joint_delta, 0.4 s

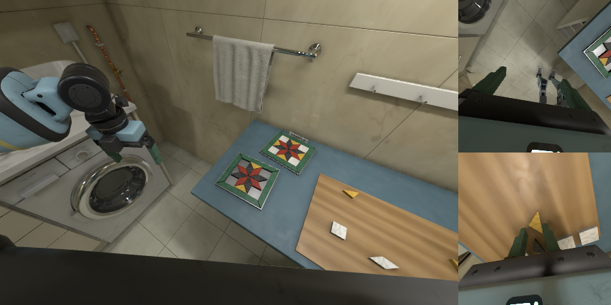R joints 97 106 -103 95 92 -62 -57, 249 -667 837, 0 0 -100, 71 -71 0, 31. L joints 109 60 -78 118 92 -98 57, 432 287 1011, 0 0 -100, 0 -100 0, 110. Torso joints 442. Base. Camera 172 5 1352, 66 4 -75, 7 -100 0

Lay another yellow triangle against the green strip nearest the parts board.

R493491487493502519500508 L500499500500500500500500 B500500500
